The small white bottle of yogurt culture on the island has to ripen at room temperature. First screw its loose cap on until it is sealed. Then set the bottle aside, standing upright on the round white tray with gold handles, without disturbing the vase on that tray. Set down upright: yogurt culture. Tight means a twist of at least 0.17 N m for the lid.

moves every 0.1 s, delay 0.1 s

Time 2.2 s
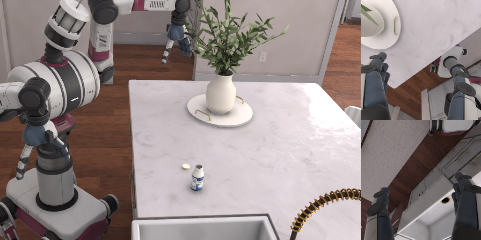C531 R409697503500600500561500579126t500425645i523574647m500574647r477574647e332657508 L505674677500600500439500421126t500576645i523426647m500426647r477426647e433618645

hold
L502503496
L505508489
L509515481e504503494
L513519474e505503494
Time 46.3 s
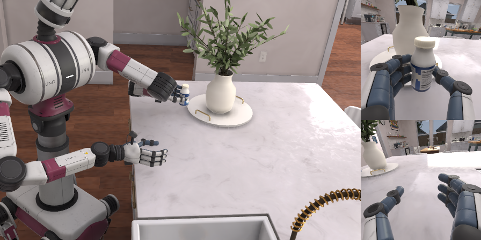C531 R495736588592509538538502407069t500456645i523543647m500542646r477543647e375726522 L519736713600509502502500400034t500529644i523475646m500477646r477477646e494700648

L517503525e506502514
L524504512e502496503
L523505503
L518504501
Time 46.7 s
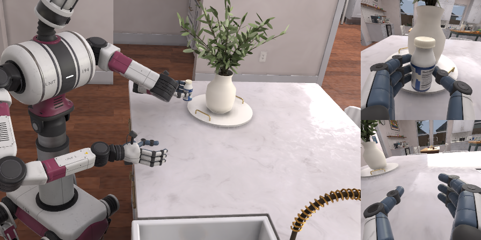C531 R495736589592509538538502407069t500456645i523543647m500542646r477543647e375725522 L527738722600508505505499400034t500529644i523475646m500477646r477477646e496700652

L510503500
hold
hold
hold
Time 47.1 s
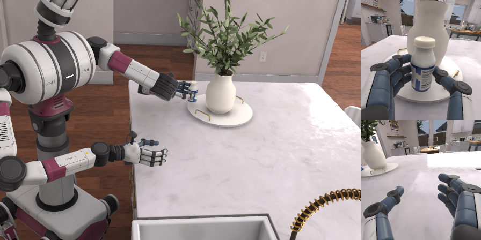C531 R495736589592509538538502407069t500456645i523543647m500542646r477543647e375726522 L530739722599508506506499400034t500529644i523475646m500477646r477477646e496699651

hold
L506504500
L512508500
L514511500
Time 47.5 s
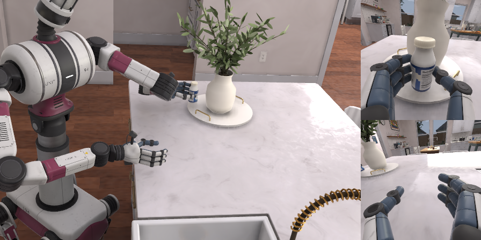C531 R495736588592509538538502407069t500456645i523543647m500542646r477543647e375726522 L533740722599508506506499400034t500529644i523475646m500477646r477477646e496699651

L512512500
L508512500
L503512500
L501509500e498507499
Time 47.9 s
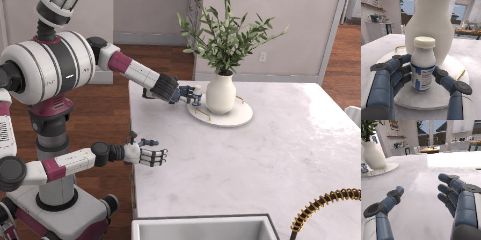C531 R495736588592509538538502407069t500456645i523543647m500542646r477543647e375725522 L536745722600508506506499400034t500529644i523475646m500477646r477477646e496701652

L500507500
hold
L500502500500499501500
hold
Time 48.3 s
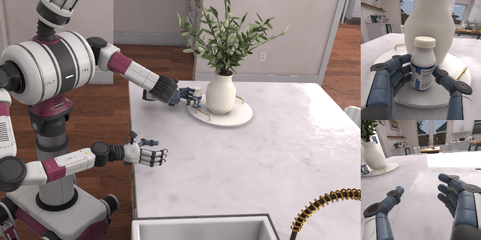C531 R495736588592509538538502407069t500456645i523543647m500542646r477543647e375726522 L536747722600508506506500400034t500529644i523475646m500477646r477477646e495702652

hold
hold
L500500500
hold
hold
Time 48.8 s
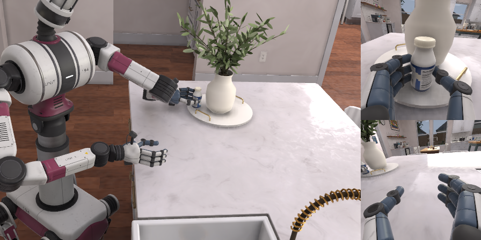C531 R495736588592509538538502407069t500456645i523543647m500542646r477543647e375726522 L537747722599509507507500400034t500529644i523475646m500477646r477477646e495702652

hold
L500500500
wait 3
Lt500487497i500508498m500507498r500507498
Lt500496499i500502499m500502499r500502499
Lt500501500i500499500m500499500r500499500
Lt500502500i500498500m500498500r500498500
